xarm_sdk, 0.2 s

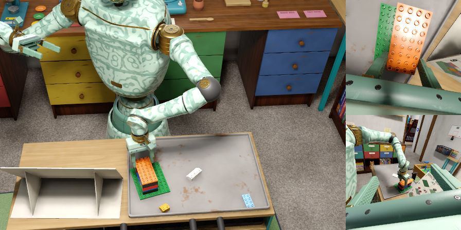R 415 -114 475, -7 99 -11, 91 11 40, 110. L 443 306 97, 14 15 -98, 73 -68 0, 63. Base. Camera 1378 903 1490, -63 -31 -71, -47 88 2
right.set_servo_cartesian([415.2, -113.9, 474.8, 105.7, -65.8, 169.7])
right.set_gripper_position(850)
left.set_servo_cartesian([442.8, 306.0, 96.8, 179.9, -11.8, 47.0])
left.set_gripper_position(484)
base.move(0.0, 0.0, 0.0)

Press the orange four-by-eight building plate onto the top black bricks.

right.set_servo_cartesian([415.7, -113.6, 474.6, 105.7, -65.8, 169.7])
left.set_servo_cartesian([442.5, 307.2, 91.1, 179.8, -11.7, 47.0])
left.set_gripper_position(407)
